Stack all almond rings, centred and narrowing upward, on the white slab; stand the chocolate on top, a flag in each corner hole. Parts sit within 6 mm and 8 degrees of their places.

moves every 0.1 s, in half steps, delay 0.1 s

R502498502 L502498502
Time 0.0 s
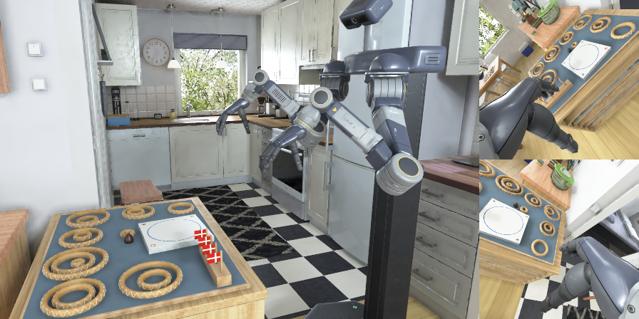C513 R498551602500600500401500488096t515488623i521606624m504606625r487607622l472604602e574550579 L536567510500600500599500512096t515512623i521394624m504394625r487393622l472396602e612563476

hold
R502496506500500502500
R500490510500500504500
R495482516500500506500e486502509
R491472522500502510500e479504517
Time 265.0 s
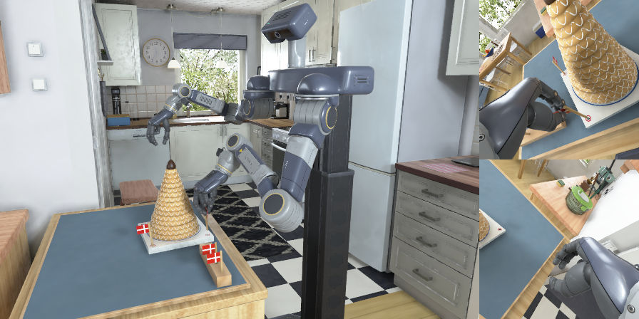C513 R421563610499600499415499448023t515528624i524566625m506565625r490540566l478539560e499540670 L476603516500600499591500541000t515459624i524450625m507447624r490457556l478458551e531583462

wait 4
L504500498
hold
hold
L502508500e502496494
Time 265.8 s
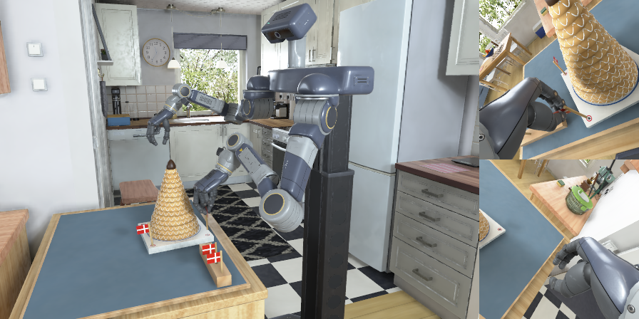C513 R421563610499600499415499448023t515528624i524566625m506565625r490540566l478539560e499540670 L476603516500600499591500541000t515459624i524450625m507447624r490457556l478458551e531583462

L502514500t506482493m499507497e506498494
L502518498e510502496
L502520498e512504496
L502516498e510504496
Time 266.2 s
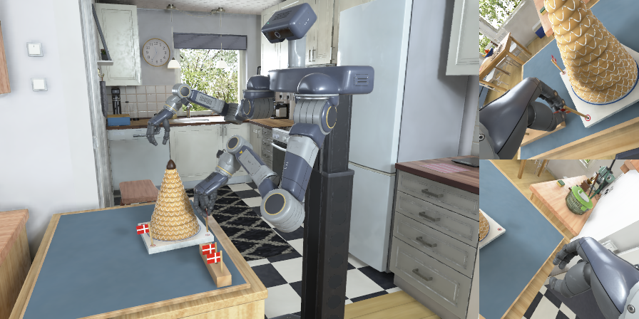C513 R421563610500600499415499448023t515528624i524566625m506565625r490540566l478539560e499540670 L476606516500600499591500541000t515459624i524450625m507446625r490457556l478458551e533583461

L504512498
L502508498
L502506500
L502504500
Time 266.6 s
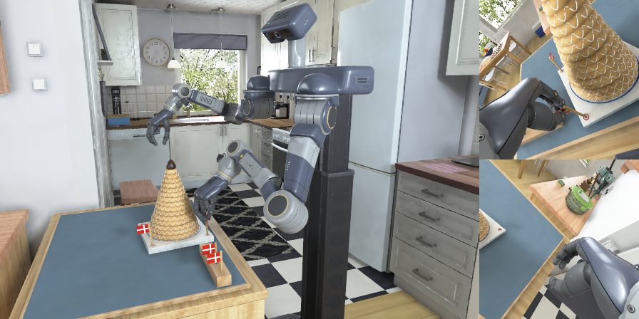C513 R421563610499600499415499448023t515528624i524566625m506565625r490540566l478539560e499540670 L477609516500600499591500541000t515459624i524450625m507446625r490457556l478458551e534583460

hold
hold
L506502502494494504500
L510506508490488508500
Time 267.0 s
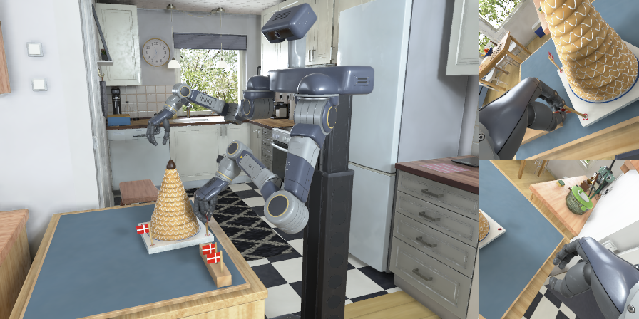C513 R421563610499600500415499448023t515528624i524566625m506565625r490540566l478539560e499540670 L476609516500600499591500541000t515459624i524450625m507446625r490457556l478458551e534584461

L510508510490490506500
L508510506492492504500t505487495i498507497m499506497
Lt502495498i499502499m500502499
Lt500501500i500499500m500499500
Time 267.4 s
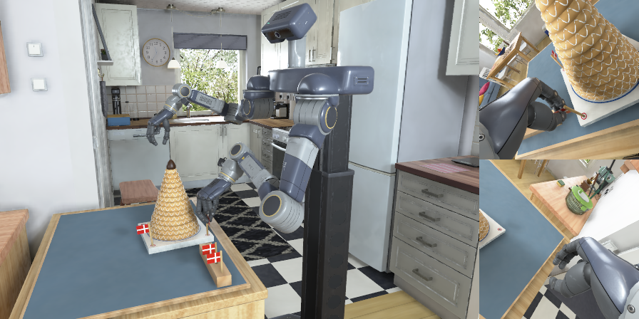C513 R421563610500600499415499448023t515528624i524566625m506565625r490540566l478539560e499540670 L478611517496600492588507548000t515459624i524449625m507446625r490457556l478458551e532585465

Lt500502500i500498500m500498500
Lt500503500i500497500m500496500
Lt500504500i500496500m500496500
Lt500507500i500491500m500494500r500502504l501502504
